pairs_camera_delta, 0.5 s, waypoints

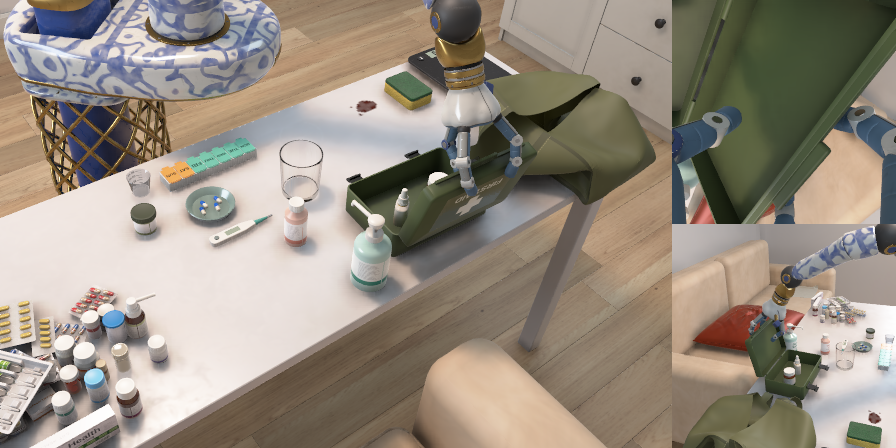R 230 -77 1150, 21 91 35, 52 20 -83, 78, tips 0 -47 147, 40 24 146, -40 24 147. Camera 926, 6 -71 -70

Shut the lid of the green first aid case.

position x=-47 y=-53 z=+44 rotation rx=-8.9 ry=+3.8 rz=-4.3 grip=-15 thumb thumb_x=+0 thumb_y=+8 thumb_z=-1 index index_x=-7 index_y=-4 index_z=+0 middle middle_x=+6 middle_y=-5 middle_z=+0
